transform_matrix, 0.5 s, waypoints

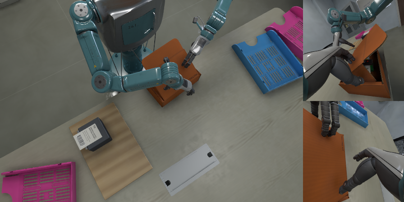R 556 -31 870, -18 -16 -97, 57 78 -24, 96, tips 15 -12 123, 21 103 125, 4 106 125. L 447 106 875, -4 -39 -92, -52 79 -31, 64, tips 15 -8 125, 22 -87 125, 4 -86 126. Base. Camera 791 -340 1744, -28 19 -94, 55 83 0
right matrix: -0.800 0.573 -0.178 0.556 0.598 0.784 -0.164 -0.031 0.046 -0.237 -0.970 0.870; gripper: 0.096; thumb: 0.015 -0.012 0.123; index: 0.021 0.103 0.125; middle: 0.004 0.106 0.125
left matrix: -0.851 -0.523 -0.041 0.447 -0.469 0.794 -0.388 0.106 0.235 -0.311 -0.921 0.875; gripper: 0.064; thumb: 0.015 -0.008 0.125; index: 0.022 -0.087 0.125; middle: 0.004 -0.086 0.126
base: 0.000 0.000 0.000

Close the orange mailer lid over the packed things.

right matrix: -0.772 0.584 -0.252 0.539 0.634 0.738 -0.232 -0.021 0.050 -0.339 -0.939 0.855; index: 0.021 0.106 0.124
left matrix: -0.834 -0.552 -0.021 0.434 -0.503 0.774 -0.385 0.107 0.229 -0.310 -0.923 0.878; gripper: 0.062; index: 0.021 -0.082 0.126
